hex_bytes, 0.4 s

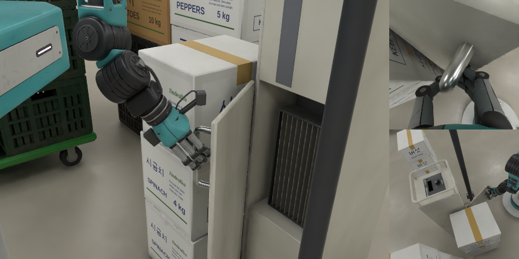R 17 406 672, 63 77 9, 15 0 -99, 4, tips 0 -12 122, 19 4 121, 0 6 122, -19 11 123. Camera 989, 0 46 89, 100 -1 0

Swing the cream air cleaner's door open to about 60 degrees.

7A080A6EE81276C7B2C4B8007B880380087080F80085780D800829801
